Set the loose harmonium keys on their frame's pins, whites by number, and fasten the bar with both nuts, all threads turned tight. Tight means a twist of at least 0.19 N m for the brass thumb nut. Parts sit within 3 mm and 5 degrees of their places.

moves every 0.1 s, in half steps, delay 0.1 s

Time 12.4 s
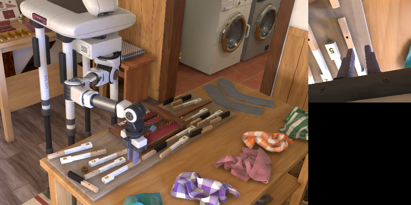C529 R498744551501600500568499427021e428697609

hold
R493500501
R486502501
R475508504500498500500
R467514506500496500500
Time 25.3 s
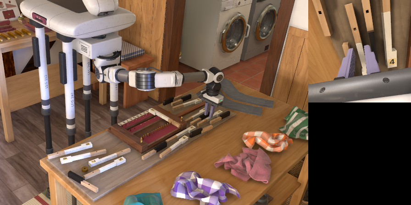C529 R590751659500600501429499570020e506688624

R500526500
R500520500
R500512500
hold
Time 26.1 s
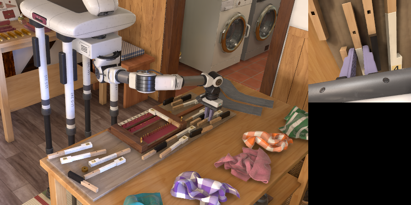C529 R590756659501600501429500570015e507690624

hold
hold
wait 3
R500486500
R497470500500498500500
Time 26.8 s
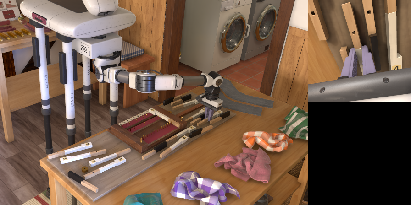C529 R590755659501600501429500570011e507689624

R486440496500490500500
R471418490500478500500e470470491
R445412480500458500500
R419426472501438502500
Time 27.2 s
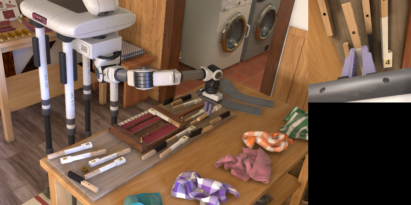C529 R586742657501600501421500561011e500683621

R401456466500424503500
R392484464498418501500
R388498462498416501500e399524453
R388500462501416502500
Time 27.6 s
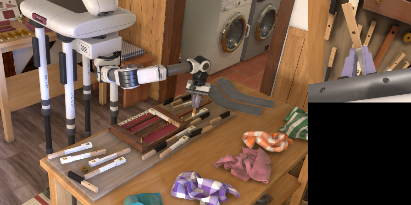C529 R565733650501600500401501510011e479684612

R389502463501414502500
R392506464501416502500
R401524466500424503500
R416540472500436503500
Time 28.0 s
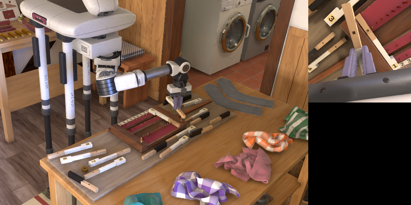C529 R542734642502600500413502451011e457692606

R445542482501456502500e444548491
R473534491500478500500e469538494
R489520496500492500500
hold
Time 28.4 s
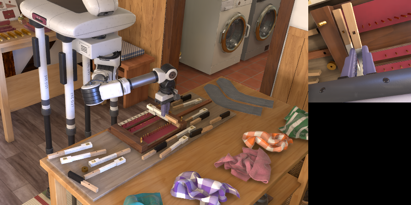C529 R532742639501600500430501429011e448700605

hold
hold
R500502500
R499504498
R497510500
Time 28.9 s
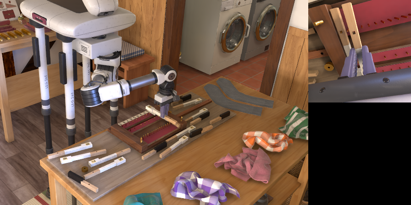C529 R531743639501600501430501429011e448700605

R498514501
R500516500
R500516500
R500516500
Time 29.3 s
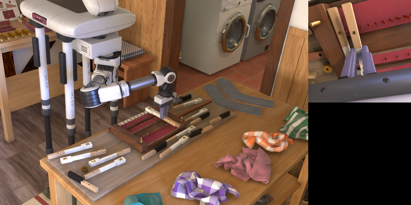C529 R531745639501600501430501429011e448702604

R500514500
R500514500
R500512500
R500508500
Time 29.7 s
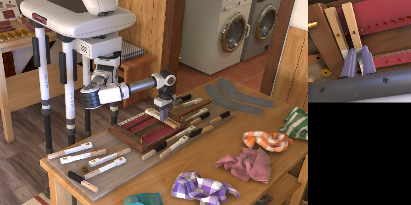C529 R531749639501600501430501429011e448703604

hold
hold
R500500500500500500510
R500500500500500500504
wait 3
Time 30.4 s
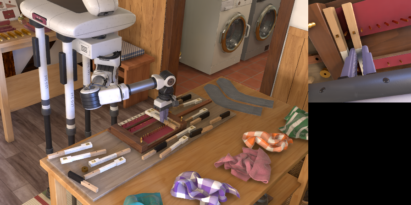C529 R531749639501600501430501429015e448703604

hold
hold
R500490500
R500478500
R502468499500502500500
